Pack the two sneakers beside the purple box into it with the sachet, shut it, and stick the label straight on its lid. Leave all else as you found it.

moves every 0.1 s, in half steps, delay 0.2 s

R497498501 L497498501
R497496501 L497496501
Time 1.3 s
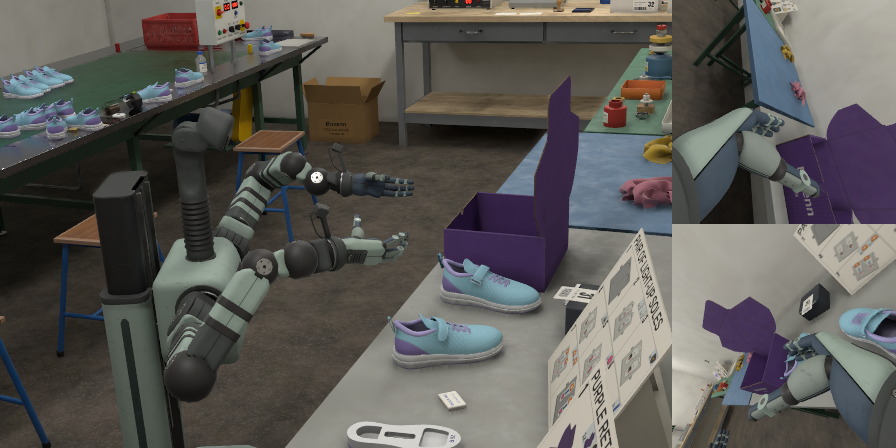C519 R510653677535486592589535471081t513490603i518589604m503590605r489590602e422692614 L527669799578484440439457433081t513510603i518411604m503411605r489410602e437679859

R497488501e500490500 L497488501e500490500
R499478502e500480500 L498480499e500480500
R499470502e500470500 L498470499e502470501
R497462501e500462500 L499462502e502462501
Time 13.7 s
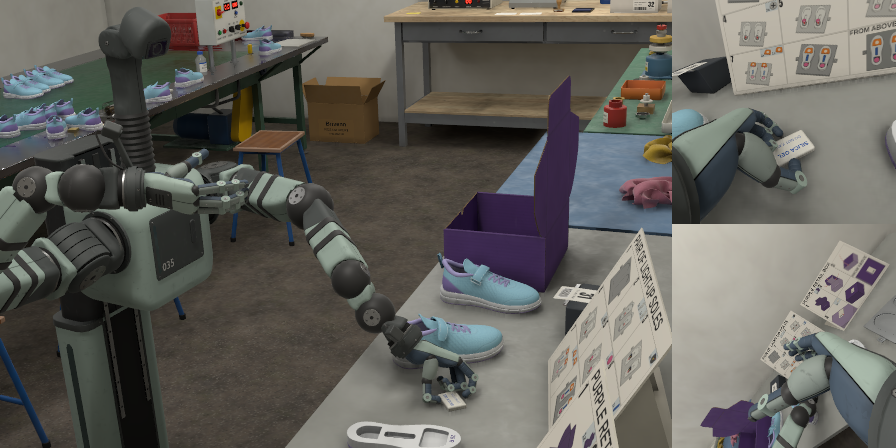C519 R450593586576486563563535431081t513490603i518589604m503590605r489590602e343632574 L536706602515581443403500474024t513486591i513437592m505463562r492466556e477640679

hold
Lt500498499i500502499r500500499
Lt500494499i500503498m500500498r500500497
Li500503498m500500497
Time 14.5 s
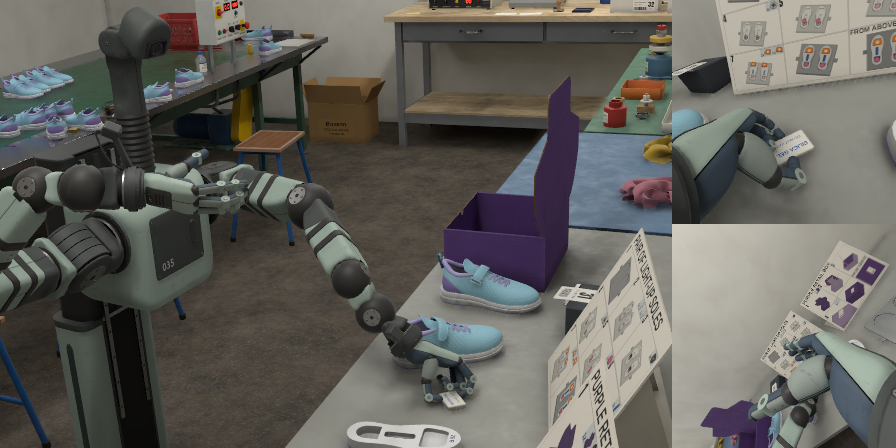C519 R450593586576486563563535431081t513490603i518589604m503590605r489590602e343632574 L536706602515581443403500474018t514484591i514442591m505463559r492466553e477640679

Lr500500498
R499500502
R496506495498502503500 L498492503
R495514485495504508500 L498482503r500499499
R491526470489508514500 L498464506i500502500
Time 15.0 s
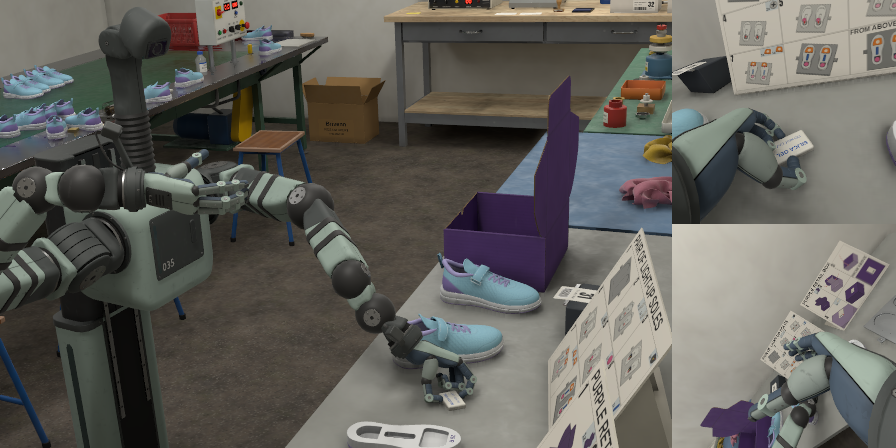C519 R450593586576486563563535431081t513490603i518589604m503590605r489590602e343632574 L536706602515581443403500474018t514483590i515443591m505463556r492466550e477640679

R487538458484510521500 L498450511t499500500
R484546451482512524500 L497434524m500500501r500500501
R486548448481512526500 L493422536
R487548446481514526500 L495412549
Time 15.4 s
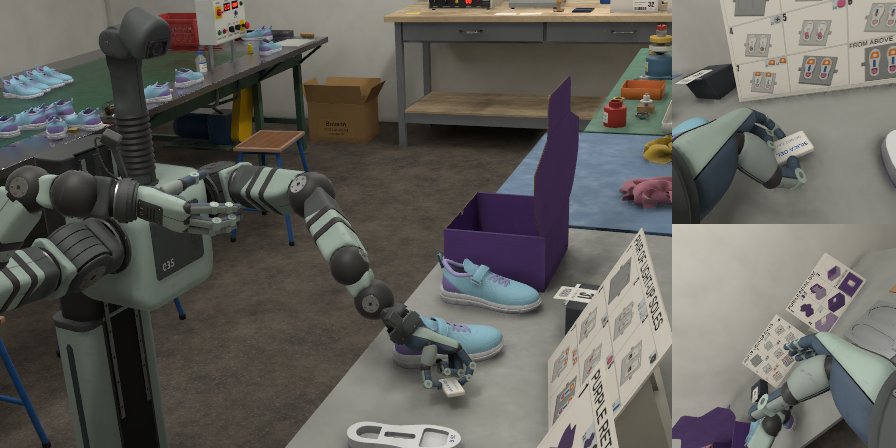C519 R449600577581501559555536424081t513490603i518589604m503590605r489590602e343632574 L535699603515581443403500474018t513484590i514442592m505463556r492465549e478635681

R486550448481514526500 L493410555e520432558
R484550447481514526500 L492414561
R485550445481514526500 L490424567t500498499i500503498
R487548446481514526500 L491434577i500504498m500500499
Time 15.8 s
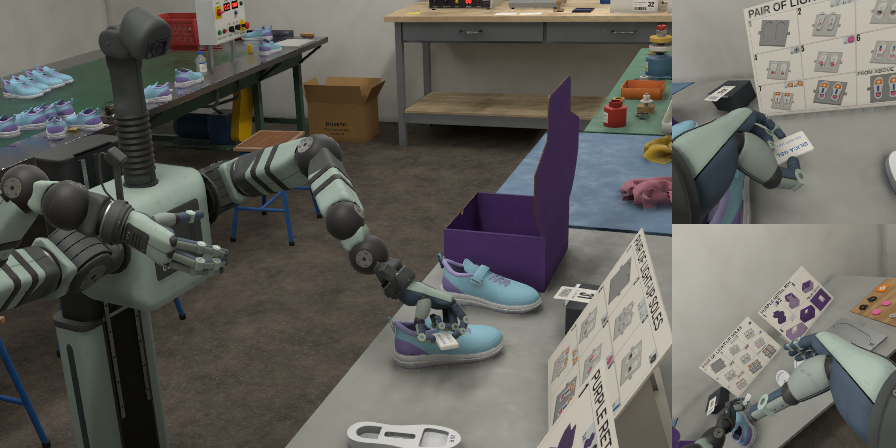C519 R446612565584524549540534415081t513490603i518589604m503590605r489590602e344631574 L534680613515581443403500474019t513484591i514442592m505463557r492465550e482619692

R487548446481514526500 L491444584500502500500r500500499
R489548447481512526500 L490458593t501497499i501505499m500500498r500499498
R489550447480512528500 L487468601
R487550446481514526500 L487472606m500499498
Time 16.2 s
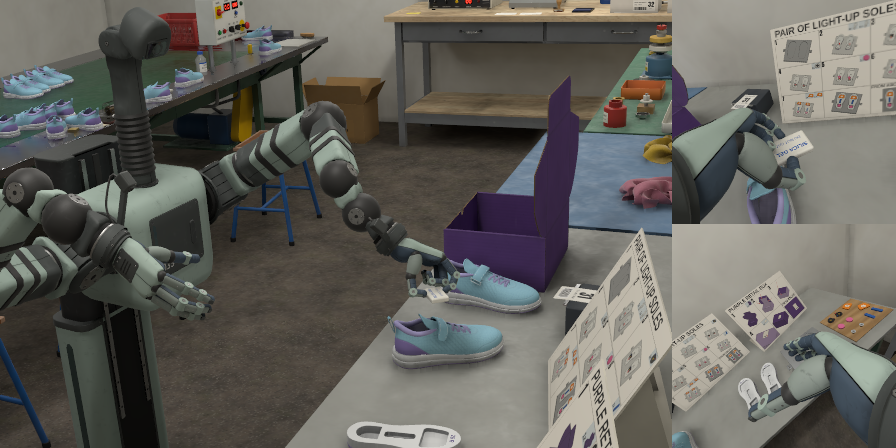C519 R443624552581546536526527407081t513490603i518589604m503590605r489590602e345630574 L532667630515581443403500475018t513483590i514443591m505463556r492465550e485607708

R485552445481514526500 L488474607r500500499
R487550446481514526500 L487476608t499498499
R489550447481514526500 L487476608m500500499e496502607
R489550447481514526500 L487478608
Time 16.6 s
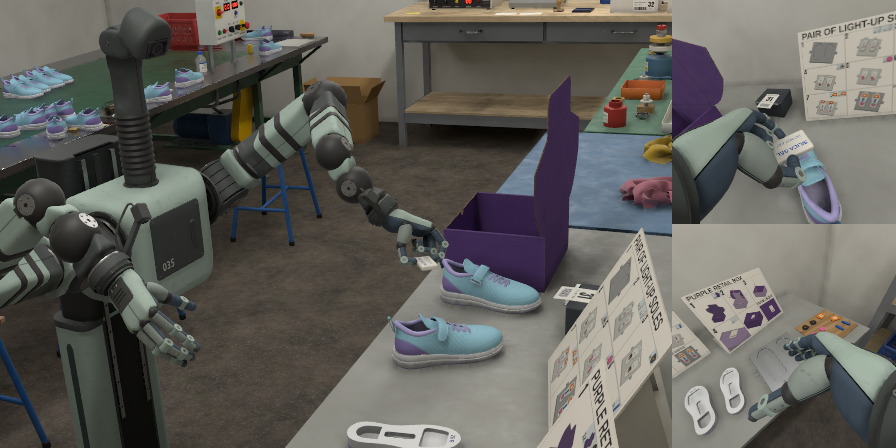C519 R440635539573565521512517402081t513490603i518589604m503590605r489590602e348629573 L529662652515581443403500475018t514482590i514442592m505462554r492464548e486601730

R489550447481514526500 L488478607
R489548447479514525500 L488478604
R488544452482512521500 L488478597
R492534464486510517500 L490484572501502498500
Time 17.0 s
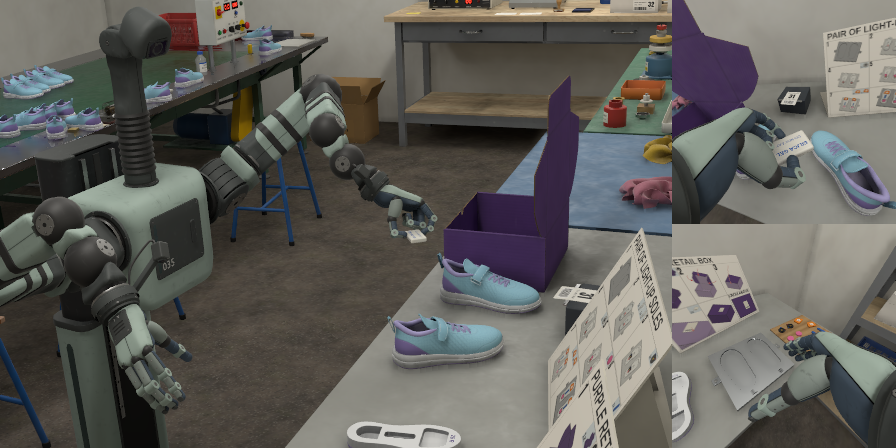C519 R437647527560580504500505400081t513490603i518589604m503590605r489590602e351627572 L527657674515581443403500475017t513482590i514442592m505462553r492464548e483602754

R494522477492506512500 L494490546
R498510489497504505500 L498494522502500501500t500499499
Lt499501499i500503499m500500501
L499498502i500502499m500501502r500501501
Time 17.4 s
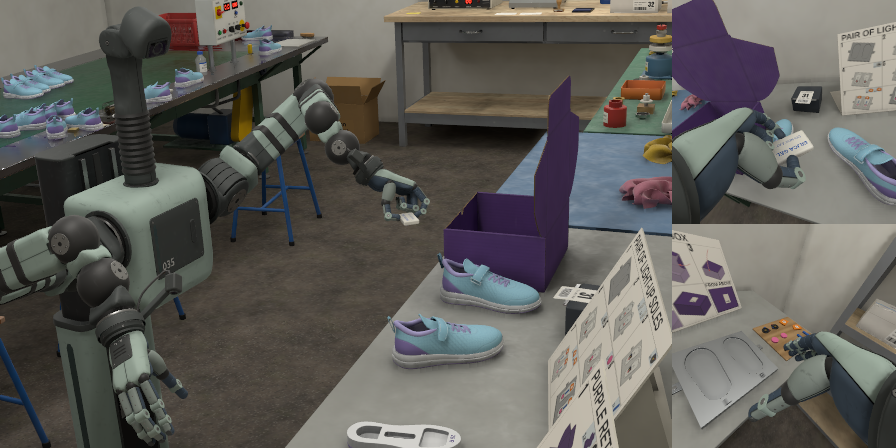C519 R436654519551586494495496400081t513490603i518589604m503590605r489590602e354627572 L525654688515581443403500476017t513482590i514442592m505462553r492464548e479608770

Lm500501503r500501502
Lt500499500
hold
R498496503
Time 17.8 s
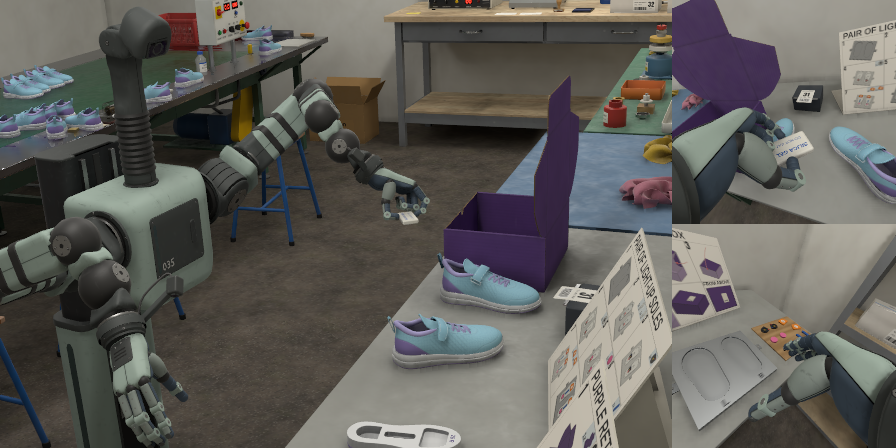C519 R436654519551586493494496400081t513490603i518589604m503590605r489590602e355627572 L525654688514581443403500476019t513484590i514442591m505463555r492465549e478608771

R497496505
R500496504
hold
hold
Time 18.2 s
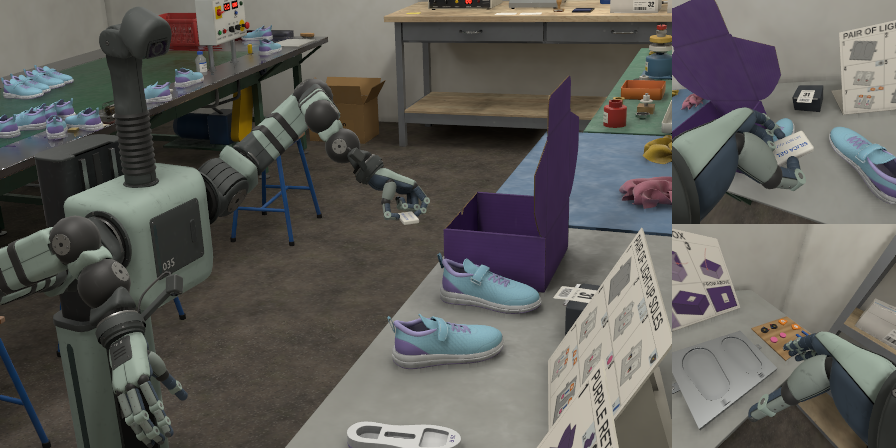C519 R436654519551586493494496400081t513490603i518589604m503590605r489590602e354627572 L525654688514581443403500476018t513484590i514442591m505463556r492465550e478608771

hold
B500502500
B500508502
B500516504
B500525506
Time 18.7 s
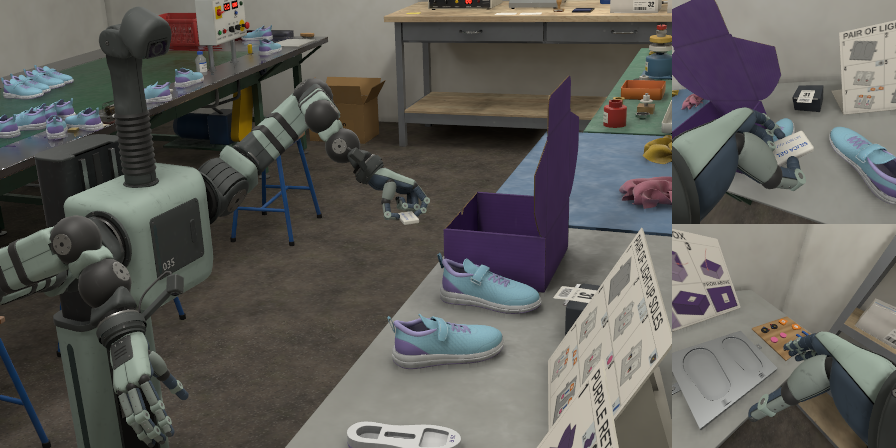C519 R436654519551586494494496400081t513490603i518589604m503590605r489590602e355627572 L525654688514581443403500475018t513484590i514442591m505463556r492465550e478608771

R503494509497500501500 B500534507
B500541509
B500548511
B500554513
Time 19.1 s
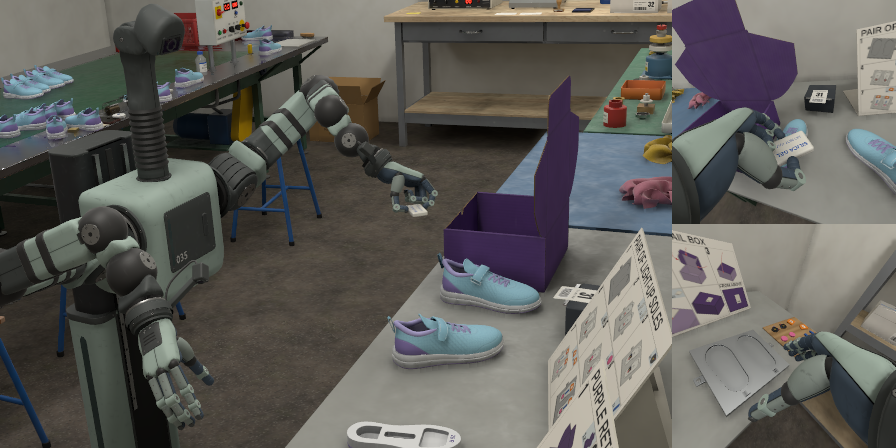C519 R445654531551586494496495400081t513490603i518589604m503590605r489590602e362627580 L531654701515581444404500474018t513484590i514442591m505463556r492465550e482608781

B499560514
B499564514
R498494506 B499567515
B500570516
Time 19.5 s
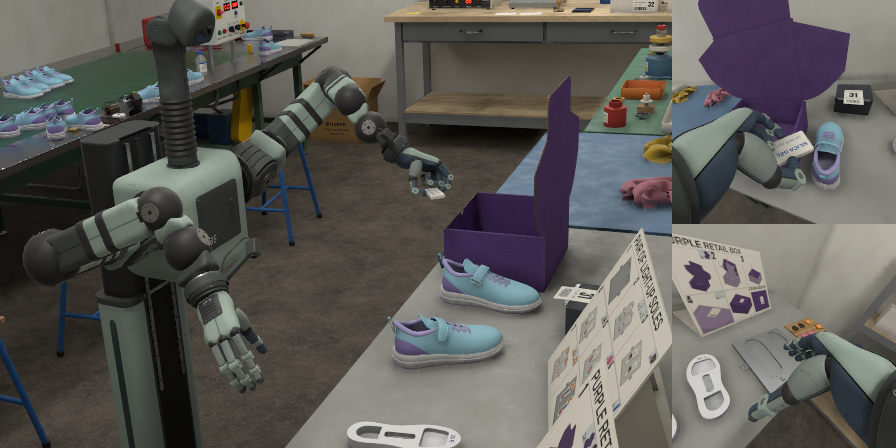C519 R464654554551586496500496400081t513490603i518589604m503590605r489590602e377627599 L543654727517581444405500470018t513484590i514442591m505463556r492465550e490608804

B500572517
B499572516
R500498504 B499570516
B499569516
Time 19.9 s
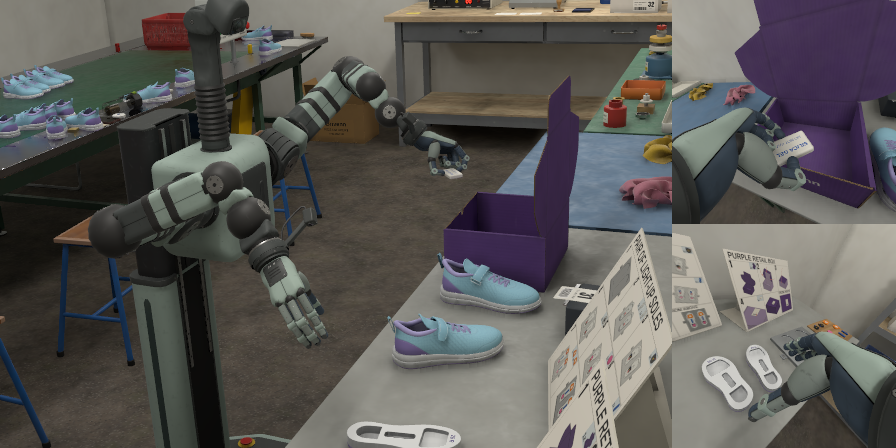C519 R485654584551586498505495400081t513490603i518589604m503590605r489590602e397627624 L556654761520581445406500465018t513484590i514442591m505463556r492465550e500608835

B500566515
B500562514
B500556513
B499551512
